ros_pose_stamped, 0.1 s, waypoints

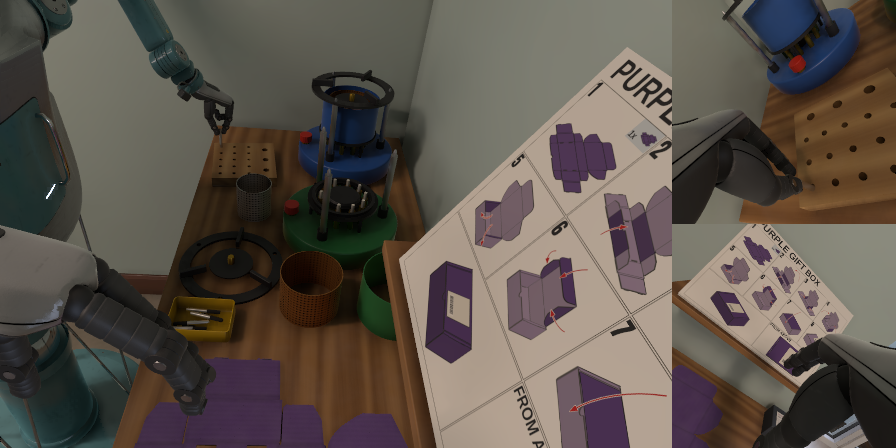R 524 -408 445, 29 0 -96, 96 0 29, 96, tips 15 -12 123, 21 106 124, 4 106 125. L 280 538 80, 0 0 -100, -77 -64 0, 0, tips 15 -38 125, 16 -55 126, 6 -44 70. Base. Camera 654 -555 710, -3 78 -63, 99 12 10
right_pose: {position: {x: 0.5236, y: -0.4076, z: 0.4453}, orientation: {x: 0.699, y: 0.700, z: 0.106, w: 0.105}}
right_gripper: {position: 0.0960}
right_thumb: {thumb_x: 0.0150, thumb_y: -0.0120, thumb_z: 0.1231}
right_index: {index_x: 0.0212, index_y: 0.1056, index_z: 0.1243}
right_middle: {middle_x: 0.0041, middle_y: 0.1063, middle_z: 0.1253}
left_pose: {position: {x: 0.2801, y: 0.5377, z: 0.0804}, orientation: {x: -0.906, y: 0.424, z: -0.001, w: 0.002}}
left_gripper: {position: 0.0000}
left_thumb: {thumb_x: 0.0151, thumb_y: -0.0381, thumb_z: 0.1246}
left_index: {index_x: 0.0160, index_y: -0.0553, index_z: 0.1260}
left_middle: {middle_x: 0.0064, middle_y: -0.0435, middle_z: 0.0703}
base: {forward: 0.0000, left: 0.0000, turn_left: 0.000}

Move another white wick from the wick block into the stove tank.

right_pose: {position: {x: 0.5229, y: -0.4075, z: 0.4454}, orientation: {x: 0.699, y: 0.700, z: 0.104, w: 0.103}}
left_pose: {position: {x: 0.2834, y: 0.5355, z: 0.1209}, orientation: {x: -0.906, y: 0.424, z: 0.002, w: -0.002}}
left_thumb: {thumb_x: 0.0161, thumb_y: -0.0431, thumb_z: 0.1226}
left_index: {index_x: 0.0170, index_y: -0.0503, index_z: 0.1239}
left_middle: {middle_x: 0.0064, middle_y: -0.0435, middle_z: 0.0691}
base: {forward: 0.0001, left: -0.0001, turn_left: 0.000}
